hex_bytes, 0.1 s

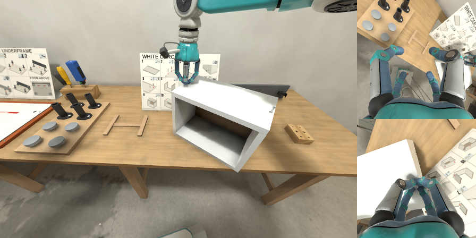R 28 194 429, -1 100 0, 15 1 99, 0, tips 0 -4 122, 5 0 121, 0 7 122, -8 0 122. L -371 42 224, 9 82 57, 12 -57 81, 70, tips 0 41 123, 42 0 123, 0 -42 123, -41 0 123. Base. Head -15 42. Camera 428, 0 67 74, 100 0 0

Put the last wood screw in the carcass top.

8028038057FB808A8AFFF800800800800800800800800800800800800800800800800800800719800800800800800800800800800800800800800800800800800
